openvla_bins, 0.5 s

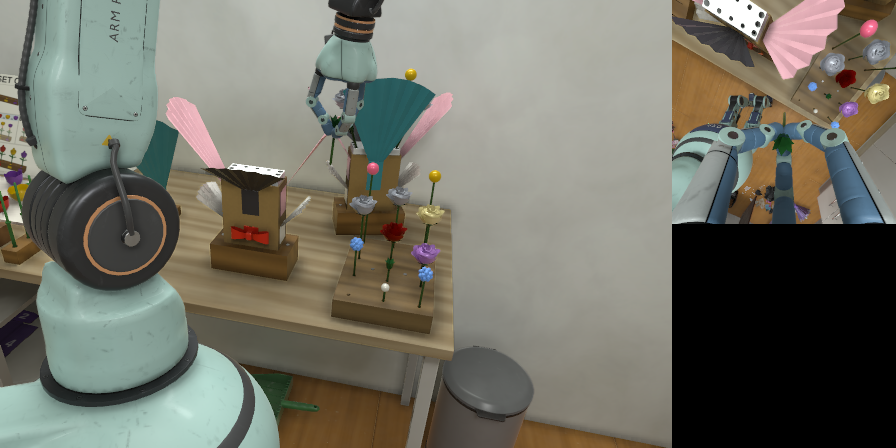R -1 -155 814, -17 83 54, 97 25 -8, 0, tips 0 -9 144, 7 4 143, -5 3 143. Base. Camera 570, 7 -88 -47

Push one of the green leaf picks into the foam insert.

67 111 191 142 113 154 0 128 128 128 128 128 128 127 128 129 128 128 128
